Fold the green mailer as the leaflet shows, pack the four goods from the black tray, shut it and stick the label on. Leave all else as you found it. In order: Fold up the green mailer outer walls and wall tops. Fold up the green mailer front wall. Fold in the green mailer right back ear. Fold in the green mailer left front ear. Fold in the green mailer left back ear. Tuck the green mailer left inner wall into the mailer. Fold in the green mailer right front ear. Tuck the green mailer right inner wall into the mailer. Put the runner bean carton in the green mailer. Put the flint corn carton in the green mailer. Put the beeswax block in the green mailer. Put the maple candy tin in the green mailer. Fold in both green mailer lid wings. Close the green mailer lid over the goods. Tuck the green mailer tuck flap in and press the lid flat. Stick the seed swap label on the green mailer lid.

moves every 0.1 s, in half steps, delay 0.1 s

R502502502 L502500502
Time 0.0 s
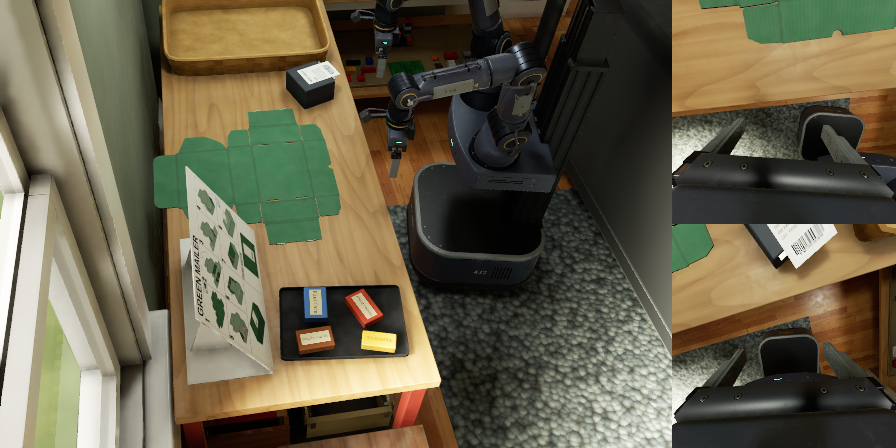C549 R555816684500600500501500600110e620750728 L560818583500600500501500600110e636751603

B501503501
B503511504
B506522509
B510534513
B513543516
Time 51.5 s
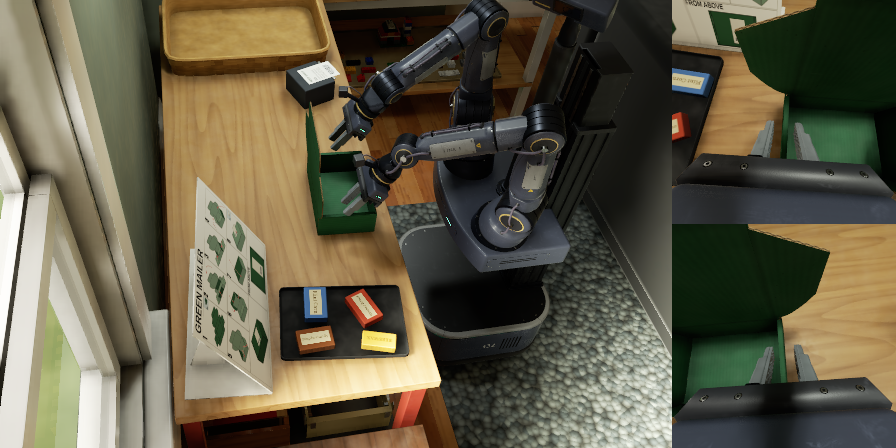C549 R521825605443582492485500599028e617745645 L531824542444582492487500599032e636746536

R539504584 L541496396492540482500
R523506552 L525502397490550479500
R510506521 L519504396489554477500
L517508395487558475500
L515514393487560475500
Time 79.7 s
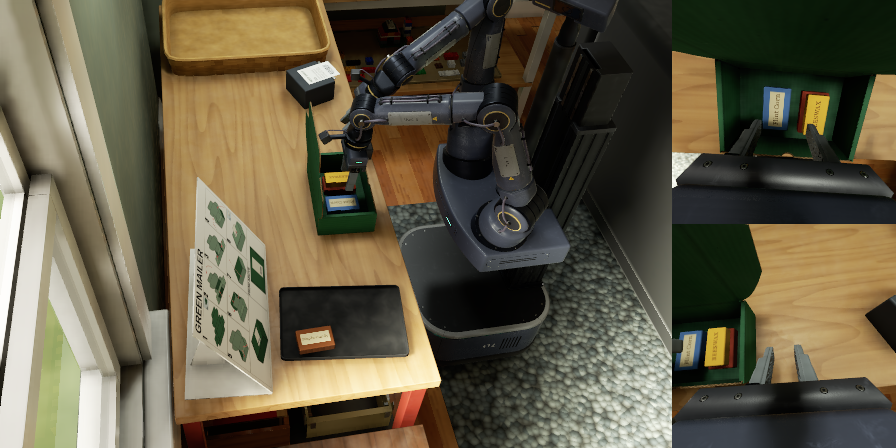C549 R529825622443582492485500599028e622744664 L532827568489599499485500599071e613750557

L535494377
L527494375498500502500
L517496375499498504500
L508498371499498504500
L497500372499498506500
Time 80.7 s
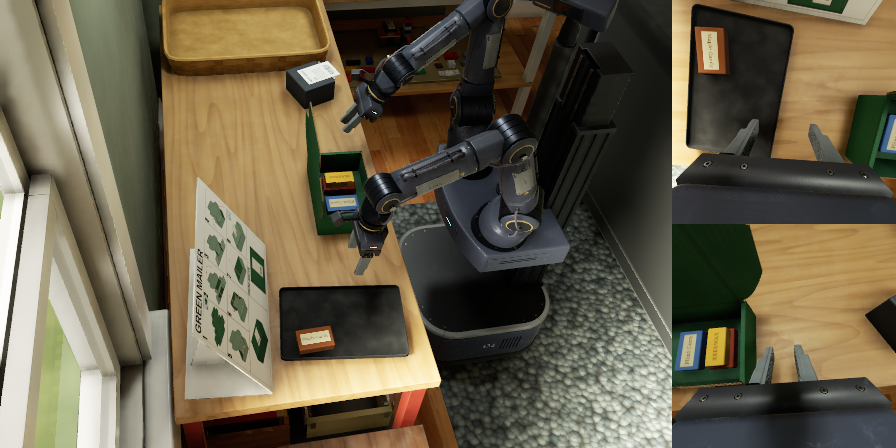C549 R529825622443582492485500599028e622744664 L534826499481598497482500598071e615753533

L441520385498498510500
L438522388498498510500
L439526395498496510500
L448542419498496510500
L461554444498498510500
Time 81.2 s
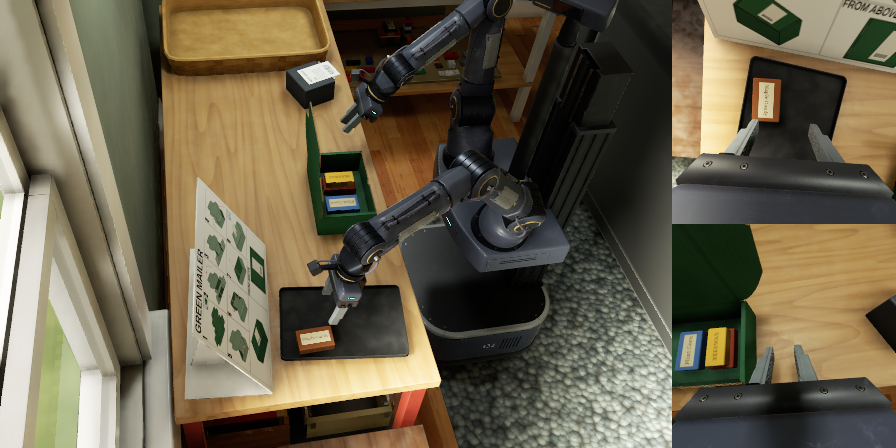C549 R529825622443582492485500599028e622744664 L519831468474596495479500598071e596770520

L479536475
L492514492497498503500
L498502502
hold
hold
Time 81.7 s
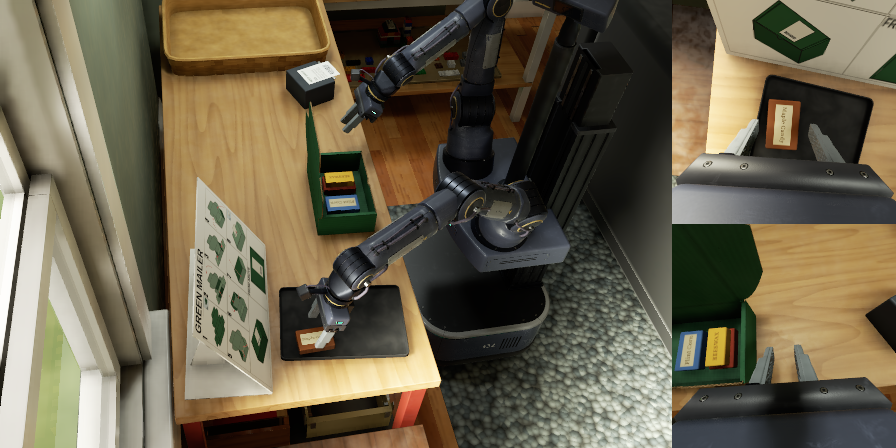C549 R529825622443582492485500599028e622744664 L513839460470595493478500598071e591779514

L502500502
hold
L501498504
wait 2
L503500503
hold
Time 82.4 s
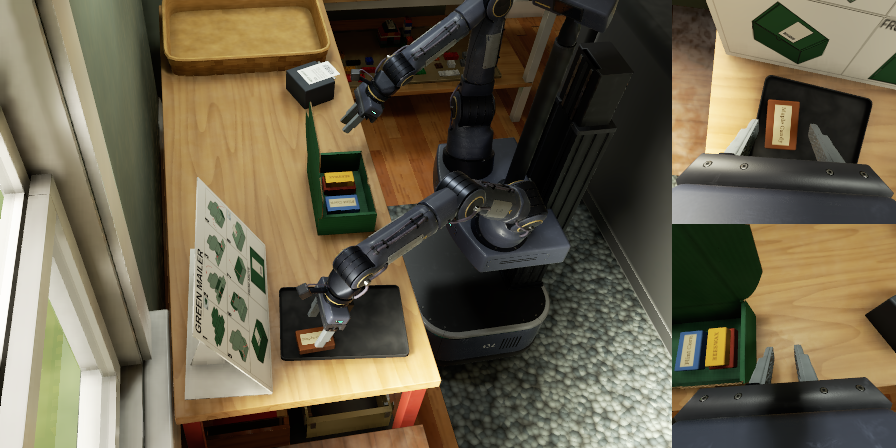C549 R529825622443582492485500599028e622744664 L513838460470595493478500598071e591779515

hold
L502518500500500500495
L504534501
L504542501
L504536501
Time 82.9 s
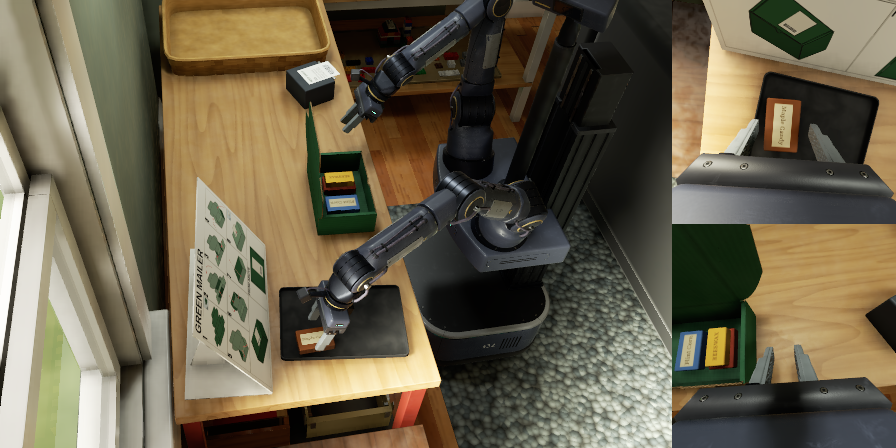C549 R529825622443582492485500599028e622744664 L513843460470595493478500598068e591779515

L502522500500500500496
hold
L502500502
L502500502500500500495
hold
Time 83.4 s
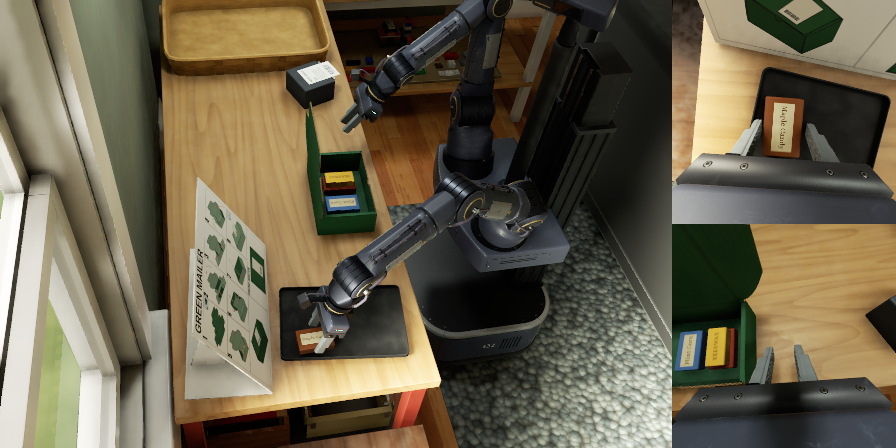C549 R529825622443582492485500599028e622744664 L513847460470595493478500598058e591779514

L502500500500500502495
hold
L502500502500500500495
hold
hold
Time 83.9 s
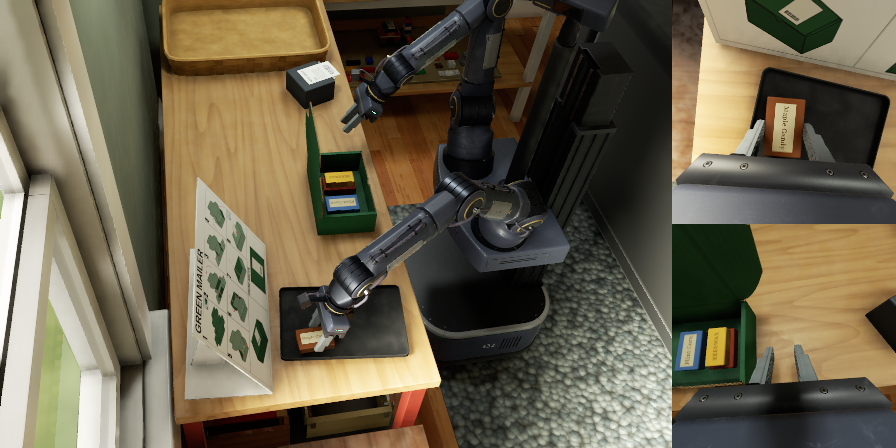C549 R529825622443582492485500599028e622744664 L513847460470595493478500598055e591779514

L502494500
L502482500
L502464500
L502454502
L502464502
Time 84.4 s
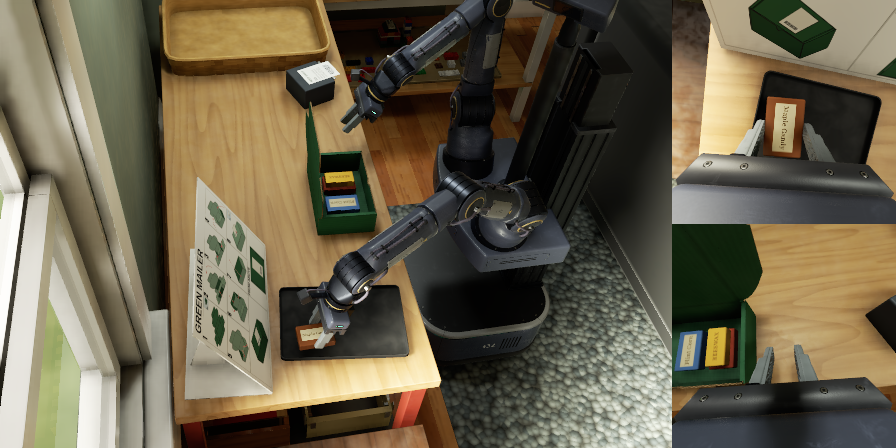C549 R529825622443582492485500599028e622744664 L513841460470595493478500598055e591779514

L502486502
hold
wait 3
L502502500
hold
hold
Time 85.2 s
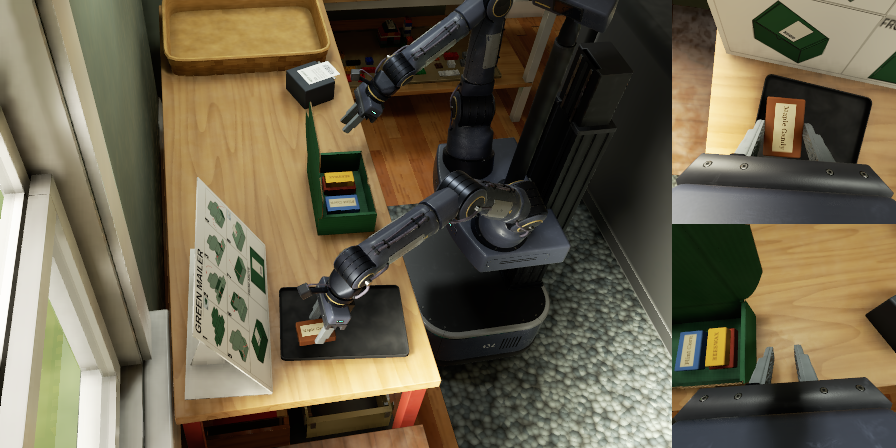C549 R529825622443582492485500599028e622744664 L513838460470595493478500598055e592778514

hold
L527484543
L553470585500502500500
L565458606500504500500
L562466602
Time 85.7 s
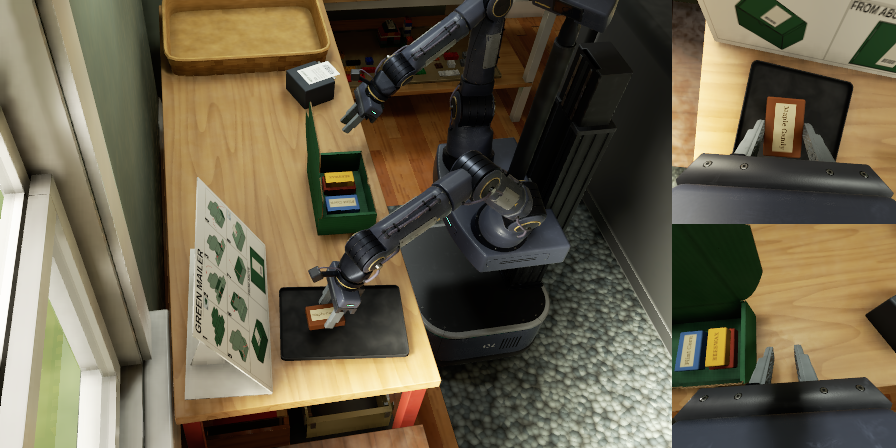C549 R529825622443582492485500599028e622744664 L520834472469595493479500598055e598768520

L558468601500502498500e577436552
L555470602500504500500e576448545
L544474606
L535480610500502498500
L522488615500504498500
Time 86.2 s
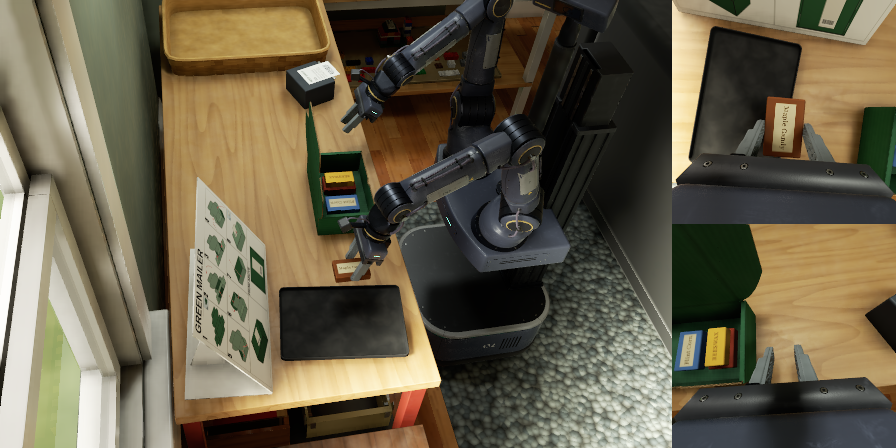C549 R529825622443582492485500599028e622744664 L534826500469595494481500598055e620751533

L509494617
L500498623
L494498620500502500500
L488500622
L483500623502502500500
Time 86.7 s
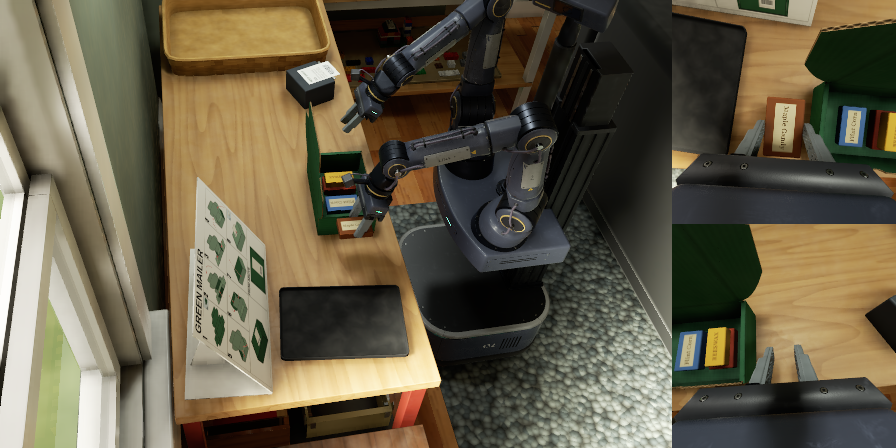C549 R529825622443582492485500599028e622744664 L535824532469595495484500599055e628747539

L478502620
L475504615
L476514601
L480528584e468508552
L489550549
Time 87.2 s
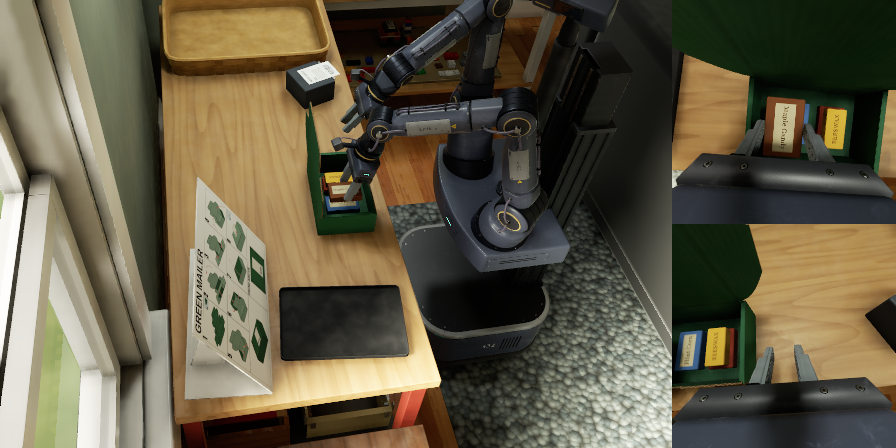C549 R529825622443582492485500599028e622744664 L529827562470595495484500599055e622747552

L498566520
L502564502
L502550498500500500512
L502526498
hold
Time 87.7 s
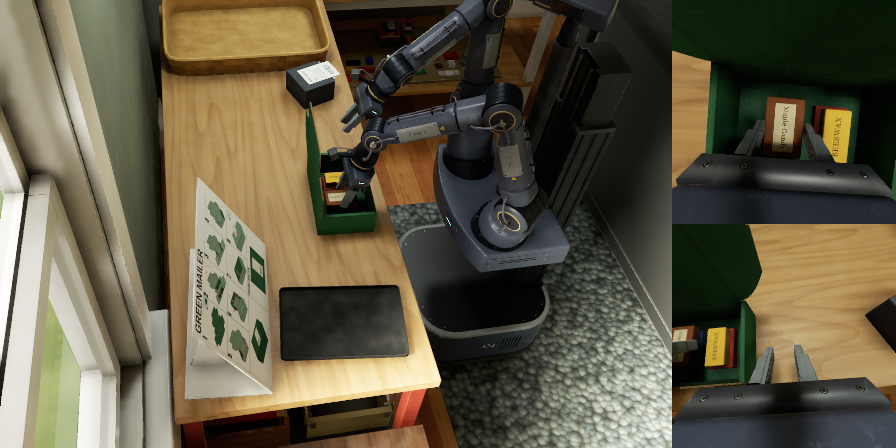C549 R529825622443582492485500599028e622744664 L528841567470595495484500599055e615750558

hold
hold
hold
L500502500
hold
hold
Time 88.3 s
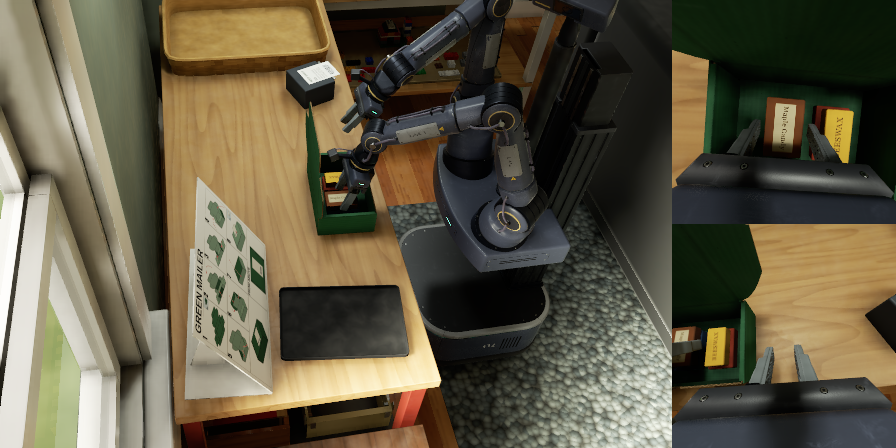C549 R529825622443582492485500599028e622744664 L528841567470595495484500599067e614750558

hold
hold
hold
L502500498
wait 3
R490474500502472500500 L502478498
R475448501502446500500 L502452498
R468438505502436502500 L502442502
R467440501502436502500 L502444500500502500464
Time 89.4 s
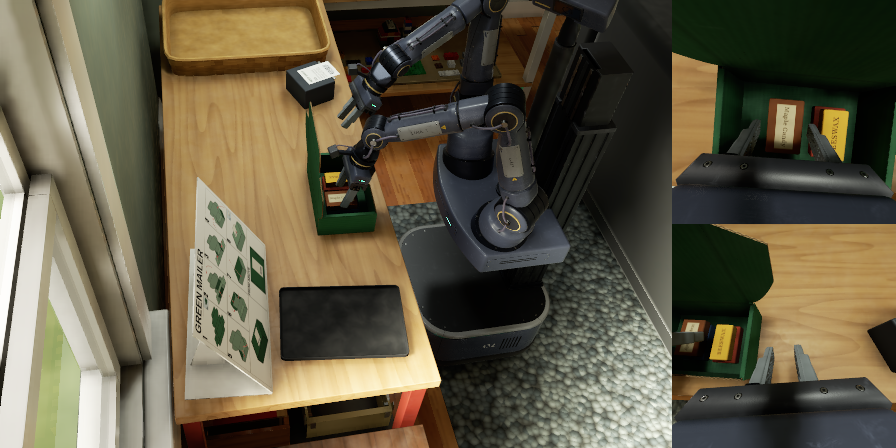C549 R526820622446582482467499594028e620746672 L528836566469595495484500599067e617749557

R464442496502434500500e472500490 L505436487501520504500
R461444491502432500500e453498469 L509422469502546509500
R455446488502430500500 L510414455504562511500
R452450483500430502500 L510414455506566511500
R451464481498428502500 L506412454506568511500
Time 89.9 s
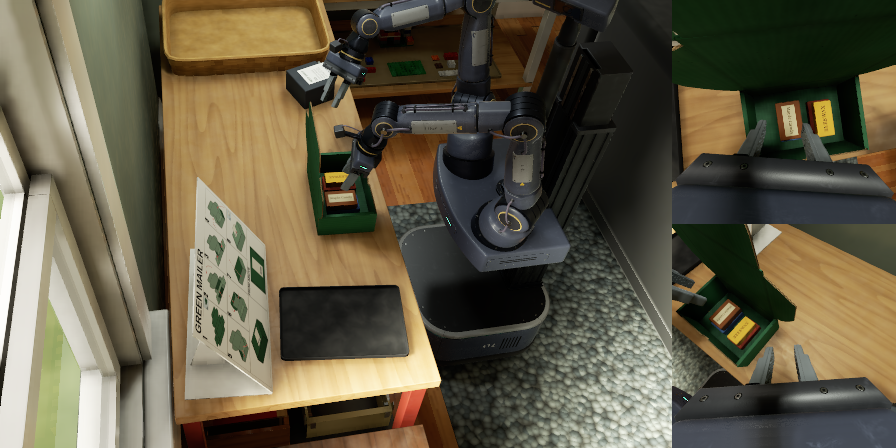C549 R515804621466583455418498558028e610746668 L529816561465593507513498599043e626747545

R454482476498428500500 L502412453508570512500
R457498470500428498500 L492422445508570512500
R463508465500430498500 L480438434508570512500
R475512476498448498500 L466464429508570510500
R492508490 L457492425508570510500
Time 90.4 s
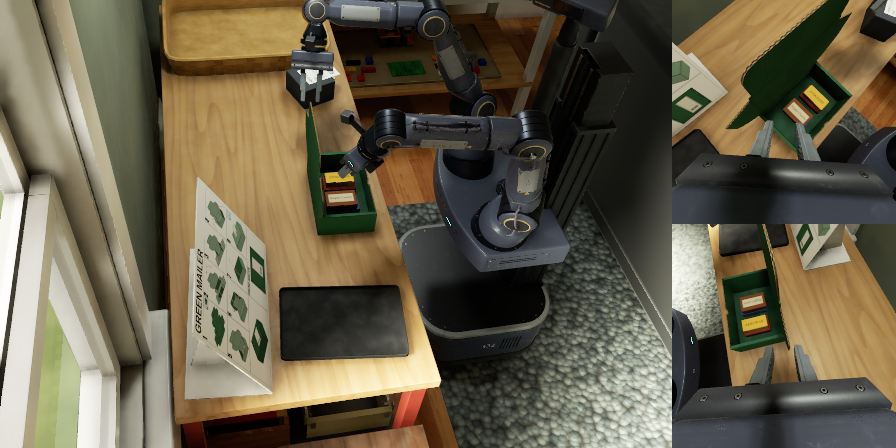C549 R503799614503582443400500495028e579758654 L527794546468588535570497571031e624749534

R502502498500496500500 L457516435508564508500
L460534448508556508500
L463542461507550506500
L476534476505534503500
L492518492503514503500
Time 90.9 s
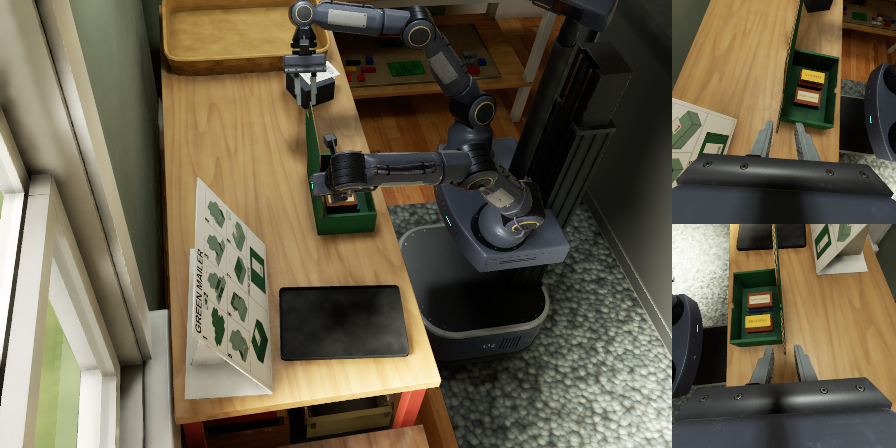C549 R502800613509582443401500485028e574762653 L516797530488583555598500522031e594769525

hold
L502504502498500500500
hold
L502504502500500500500
R502502498500500502488 L503504503500500500485
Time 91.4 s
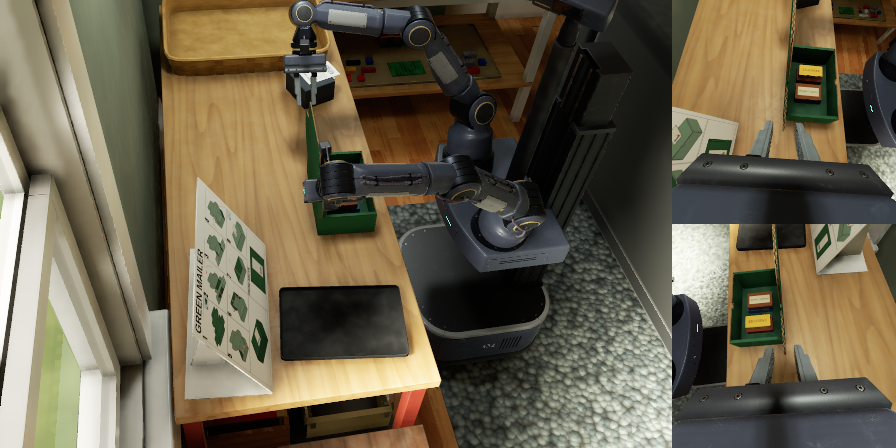C549 R502800613509582443401500485028e574762653 L514799529491582556599500515031e590774523

R506526483 L500526518
R508554463500500500479 L496556538500500500477
R510568455 L496568546
R509562459 L497562542e508482518
R510540474500510500500 L500540529500490500500e515480516
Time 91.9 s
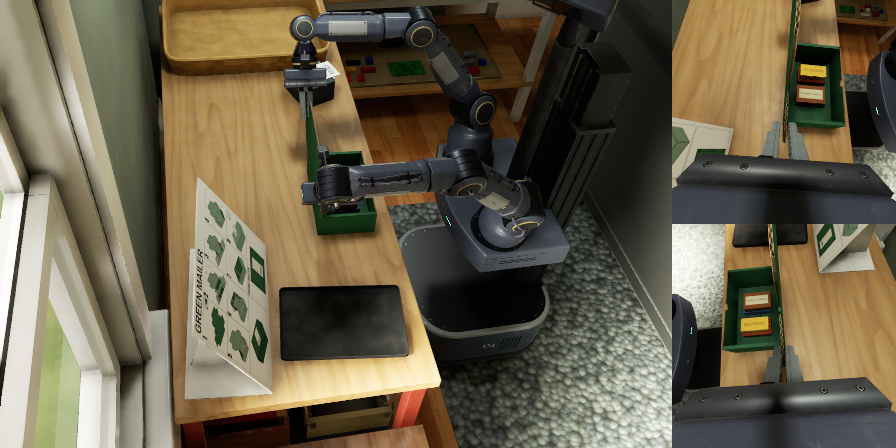C549 R502809606509582443401500485005e575761651 L513809535492582557599500515005e593770525

R508516490500522500500e526482493 L505516513500478500500e528472510
R510500500500540502500e549468500 L512502503500460502500
R512500501500556502500 L511500505500444502500
R515500499500566500500 L513498507500434500500
R515500497500572500500 L512498509500428500500
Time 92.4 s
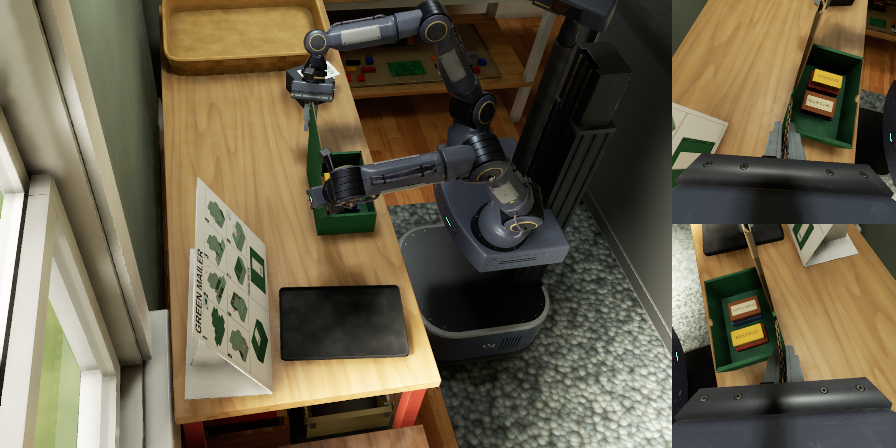C549 R505814603493582443401500513006e585754651 L514814539476582552591500542006e604760529

R514500493500574500500 L512500511500428500500
R514500491500576500500 L510500512500424500500
R512500490502574500500e565482457 L508500512500426500500
R511502488502576500500e562490430 L507500514498424500500
R509502488502574500500e557500406 L505502515498424500500
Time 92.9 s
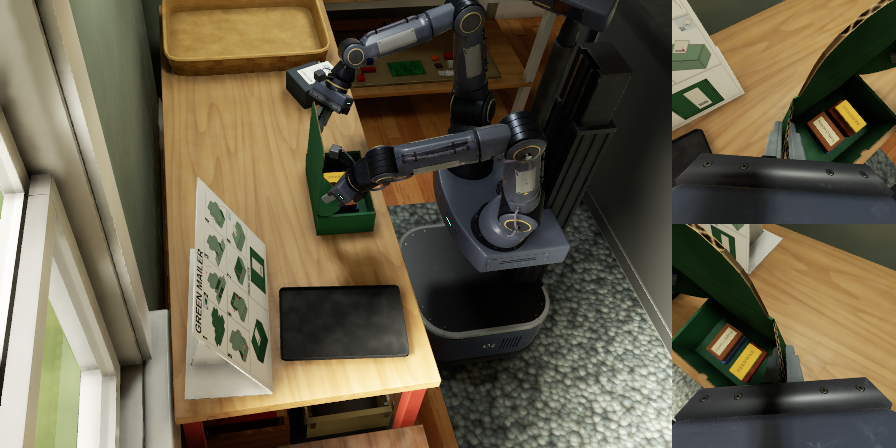C549 R508814601459582460431501573005e604747648 L517814542449582526544499590006e623749535

R507500487500574500500 L502502517498426500500
R505500487500574502500 L500500516498428500500e497490587
R503500486502566502515 L497500514498434502515e487498595
R502500490502546500500 L497498512498454502500e488502575
R501498494502524500525 L499496506500476500525
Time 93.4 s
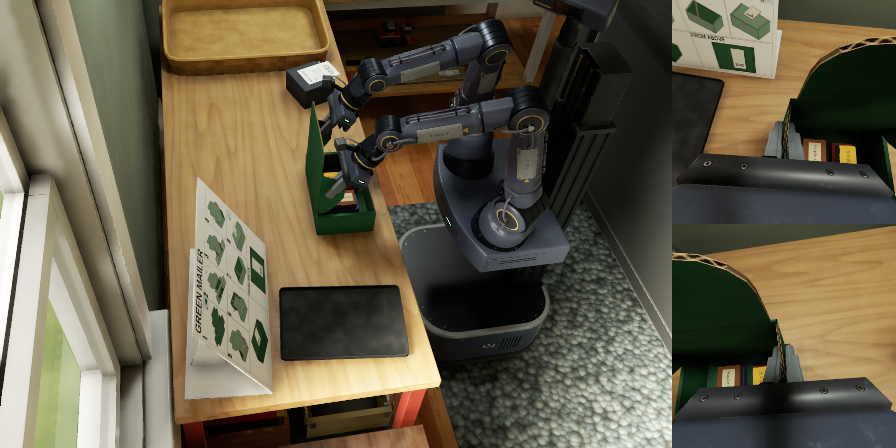C549 R509814598443582495491501600005e618751620 L518814545444582488479500598005e626746554

R502470500498506498500 L502470500500494498500
R503436507497494495528 L503436495503504497540
R502426517492498490500 L507424487511502494532
R501440523485506482500 L509438477519494488500
R501462533479518473500 L511460470529482482500
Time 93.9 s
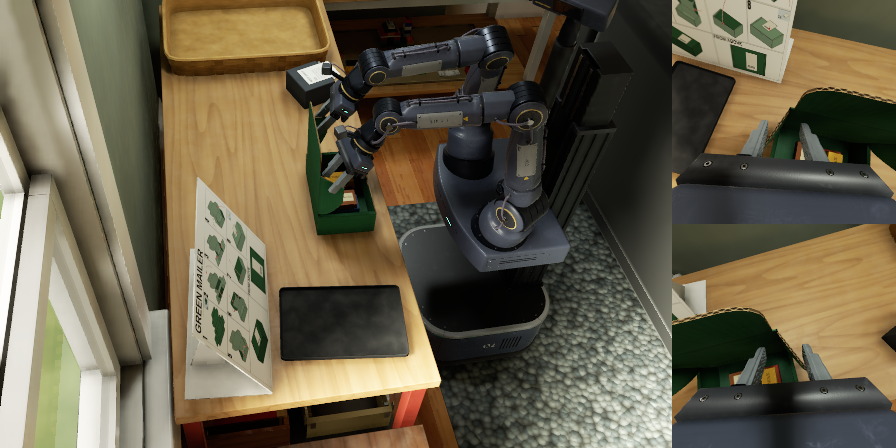C549 R510803599446584497500504600056e618751620 L518803545447584487470496595052e627746555

R501476543475528466500 L514478464536472477500
R500486547468536460500 L516488456541464472500
R502494548466540458500 L516494456544460469500
R500500547465542455500 L513500458548460468500
R497504540465542453500 L511504461548458468500
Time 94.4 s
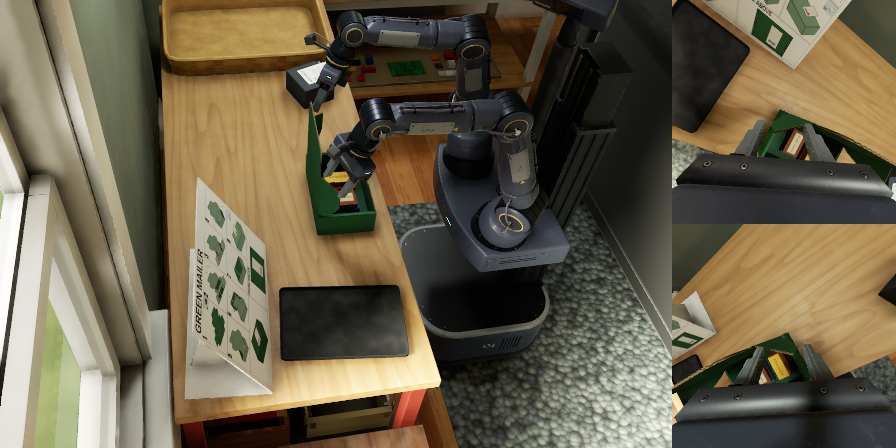C549 R509796610472595485531524592055e603751629 L521796534469595506443476578055e615750549

R492512529465542455500 L503512470546458469500
R487518520465542455500 L495518476548458468500
R481526510465542455500e420540521 L485528484548458468500
R475534501465542455500 L477534491548458468500
R472538496465542455500 L474538496546458469500
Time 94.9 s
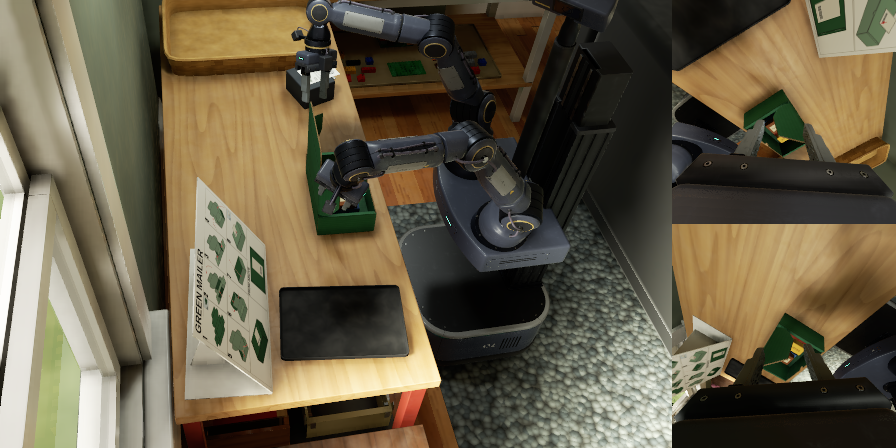C549 R506800617501591458575527560055e583758636 L520799526489591541411473536055e595764537

R470536496467542456500 L472538498546458469500
R469538493465542455500 L469538499548456468500
R469536493466540458500 L468536497546458469500
R480524498476528470500 L480524498531472480500
R494510499490512488500 L494510501514488493500
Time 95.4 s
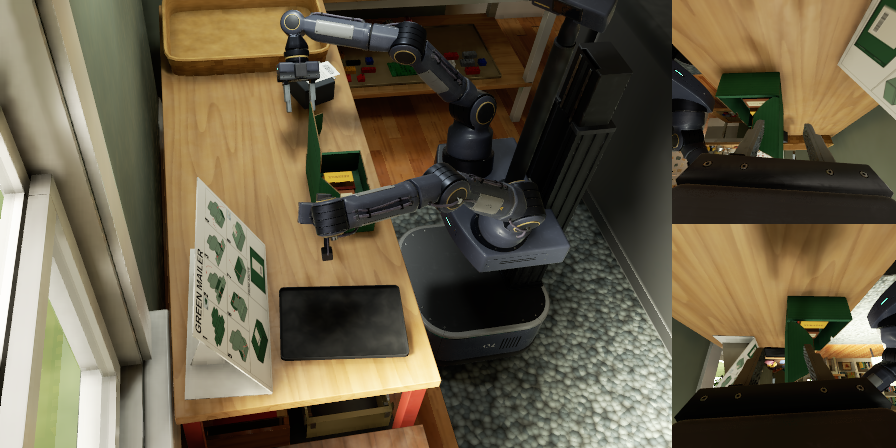C549 R497809616513568428598503520055e567769644 L511809525491568572401497490055e583783522

hold
hold
hold
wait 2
L505504503
hold
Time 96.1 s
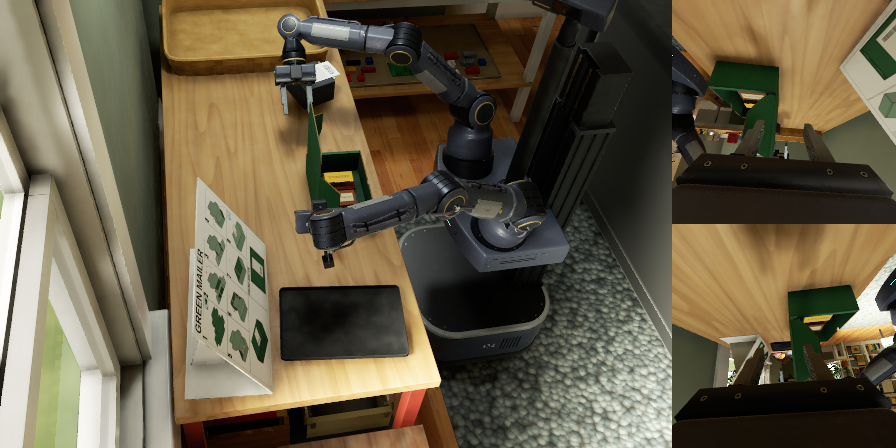C549 R496810615512564425599499515055e566770645 L510810525489564576401501485055e583785520

hold
hold
R510502482480500500500 L507500524519500506500
R516500465463500500500 L509500545534500512500
R514500464473500500500e503496497 L507500544525498509500
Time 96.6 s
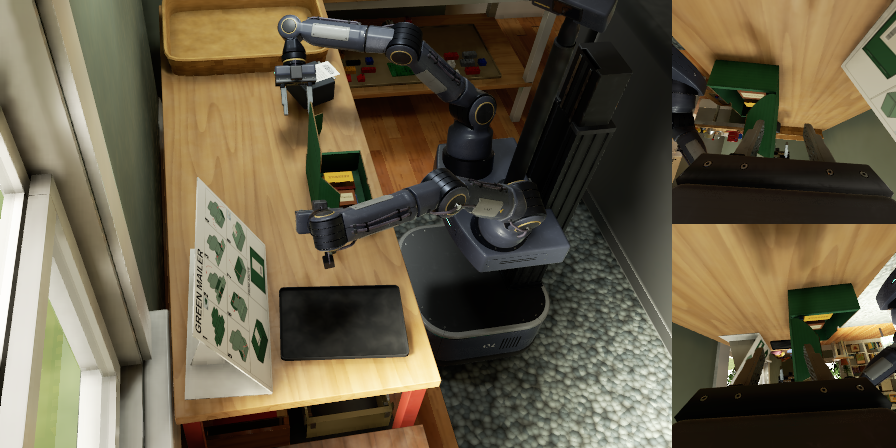C549 R497811614513560421599499515055e566769645 L510810527488560579401500485055e584782521

R513500468e505498485 L502500537
R523502468 L510500537
R535502471500500502500 L522502540
R538500467 L527500543e520462529
R535500461500500500491 L522500548500502500491e516468530
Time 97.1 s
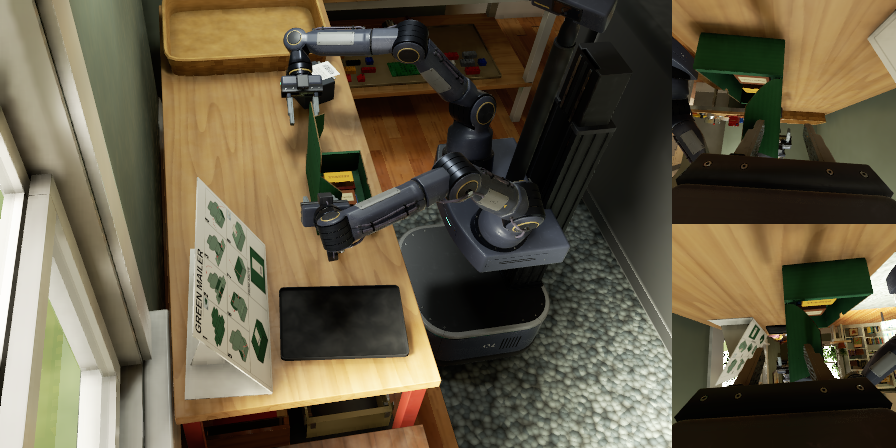C549 R502811605512550414599502515055e571766643 L513810538485550585401498484055e590773525

R527502453 L511502554
R520500447500500500477 L502502556500500500477
R512502447 L494502554
R506502454500500500460 L490500547500500500479
R498502471500500502500 L489502532500500502500
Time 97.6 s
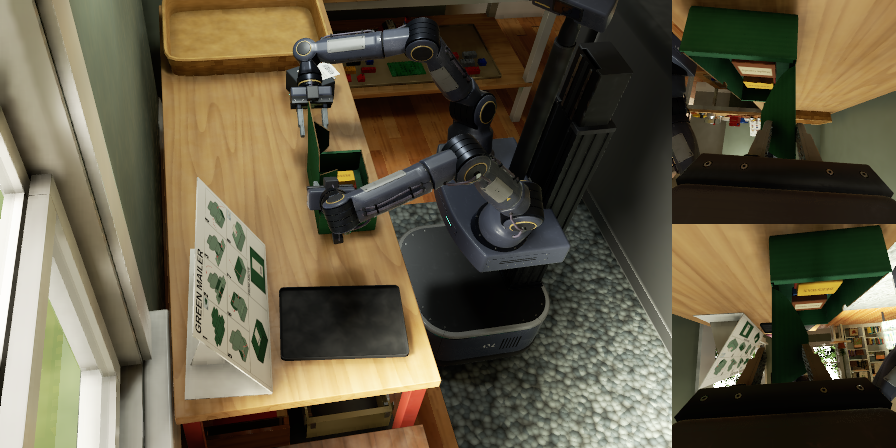C549 R508810592513550414599502516043e577762638 L515810551486550585401498484033e594766532

R495500487499500506471 L491502514499500504490
R501500496498500510500 L499502504498500510484
R510502500496502518500 L510502502499500516500
R520504502494502525500e534476501 L521504505497500524500
R524506503493502531500 L525506506495498532500
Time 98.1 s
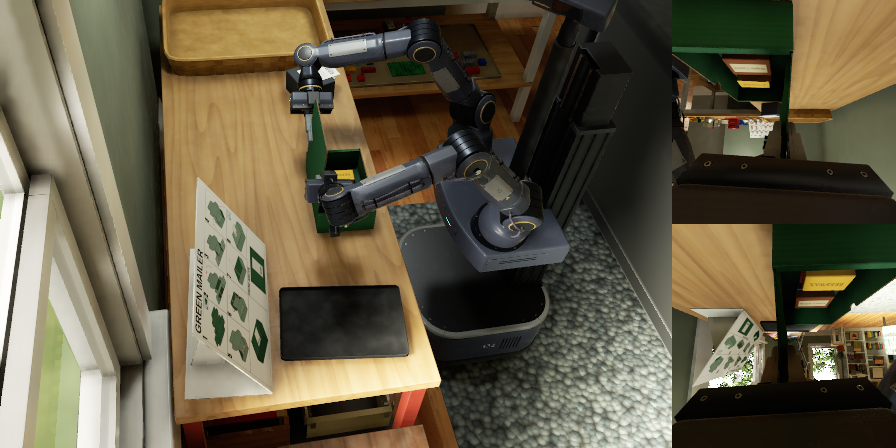C549 R508811589510550414598509517009e578761637 L514810555483550585402491485007e595764534

R530510504493504540500 L531510507493498540500
R536514506492504547500 L537516508492498547500
R538520506490504553500 L539522509492498554500
R538524506490502555500 L539526509492498554500
R536528506488502553500e534482530 L537530508493500552500e543484489
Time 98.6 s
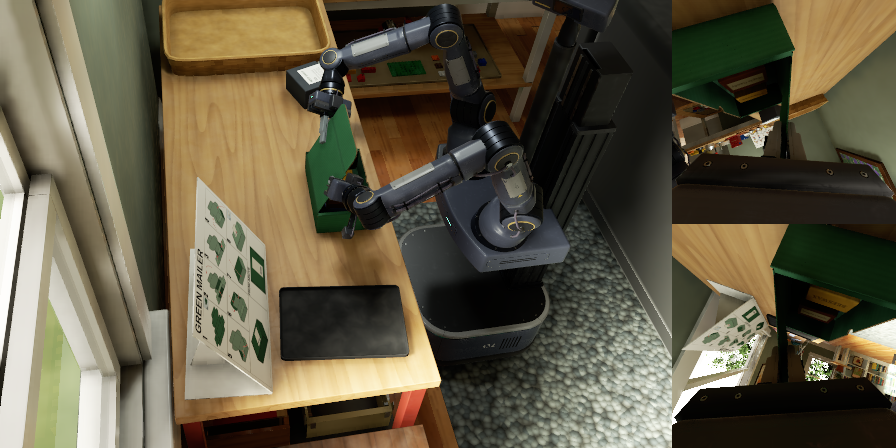C549 R517814590491545411587547515009e592752643 L522813556463544582413452487007e611755532

R534532505489502551500e522490523 L535532508493500552500
R528530504490502545500e507496516 L527532506494500546500
R522528503491502539500 L521530505496500538500
R514518501495500521500 L514518503499500522500
R506508499496500507500
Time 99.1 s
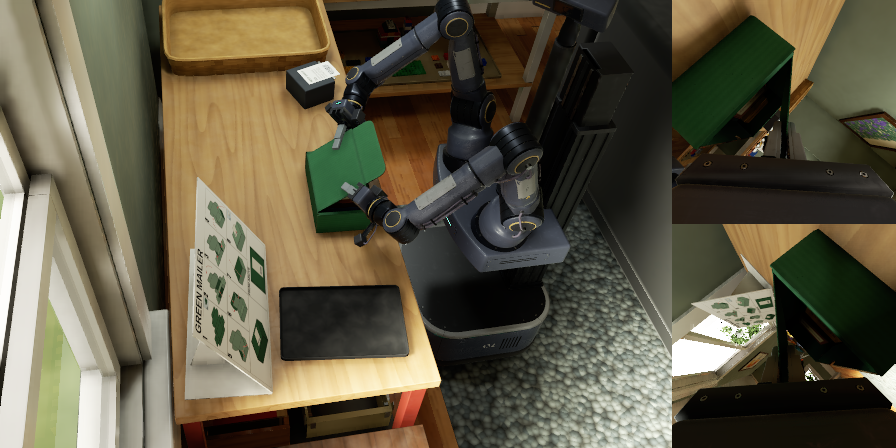C549 R524821591473529408557582510009e596750649 L530821558446530579443418492007e619753528

L502504500502500500500
hold
hold
R500502508498500498513
R498504520
R493504550
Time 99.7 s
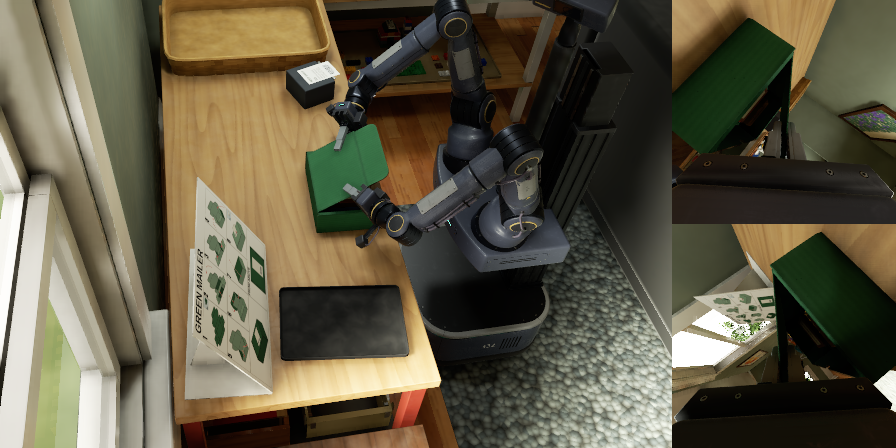C549 R525822592472528408553584510011e595750649 L531822558445528579447416493007e619753528

R490500574498500500500
R492494576503496505500
R500488566510494510478
R510478547517490516500e534488524
R520468531525484524500e551482528
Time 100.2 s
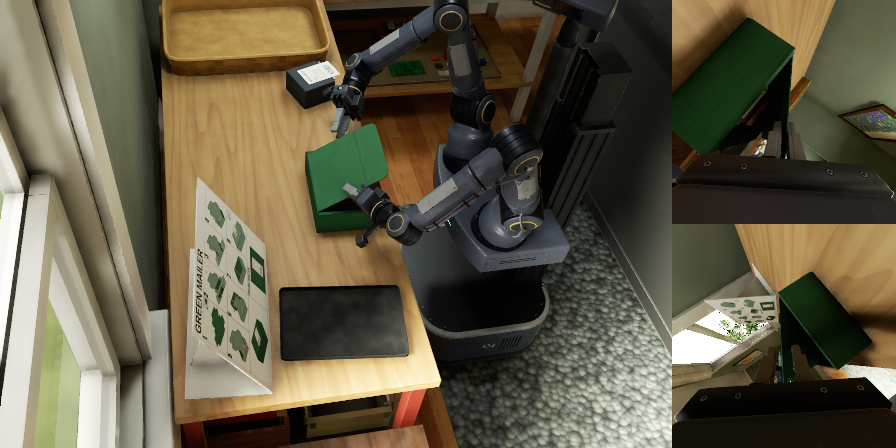C549 R524820609473531409549586515022e595750656 L530822558445528579447416493007e619753528

R530456513532480532500e571480542
R538448502539476537500
R542444497542474540500
R540444494542474542500
R541446492544474542500
